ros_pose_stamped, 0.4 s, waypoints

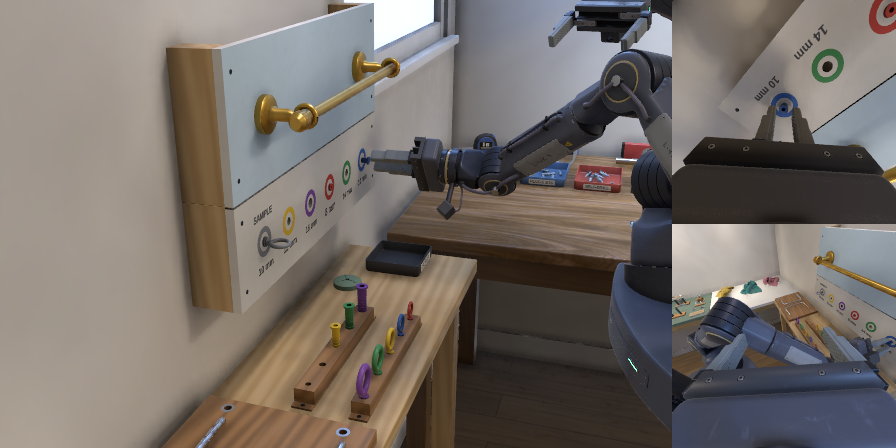R 222 -210 458, 53 77 -35, 82 -58 -2, 110. L 566 -296 230, 96 -27 0, 17 62 77, 23. Camera 519 1079 638, 9 -93 -36, -100 -9 -3
right_pose: {position: {x: 0.2224, y: -0.2104, z: 0.4582}, orientation: {x: -0.731, y: -0.372, z: -0.504, w: 0.271}}
right_gripper: {position: 0.1100}
left_pose: {position: {x: 0.5661, y: -0.2961, z: 0.2299}, orientation: {x: 0.384, y: 0.593, z: 0.207, w: 0.677}}
left_gripper: {position: 0.0227}

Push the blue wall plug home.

right_pose: {position: {x: 0.2225, y: -0.2102, z: 0.4583}, orientation: {x: -0.731, y: -0.372, z: -0.504, w: 0.270}}
left_pose: {position: {x: 0.5666, y: -0.2961, z: 0.2301}, orientation: {x: 0.384, y: 0.593, z: 0.207, w: 0.677}}
left_gripper: {position: 0.0000}
